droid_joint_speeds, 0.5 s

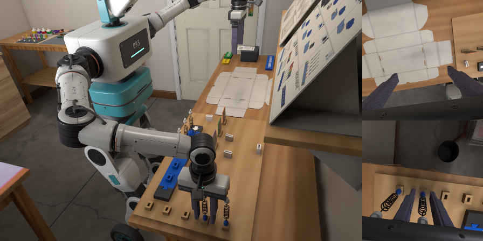R joints 85 53 -99 72 -89 77 -72, 536 -398 38, 0 0 -100, -100 -2 0, 37. L joints 122 58 -106 90 -73 102 -149, 466 362 284, 0 0 -100, 0 -100 0, 128. Torso joints 360. Base. Camera 692 -838 700, -35 75 -56, 93 37 -8

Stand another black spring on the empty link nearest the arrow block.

[0.02, 0.01, 0.00, 0.01, 0.00, 0.02, 0.00, 1.00, 0.00, 0.00, 0.00, 0.00, 0.00, 0.00, 0.00, 0.00, 0.000, 0.000, 0.000, 0.000]
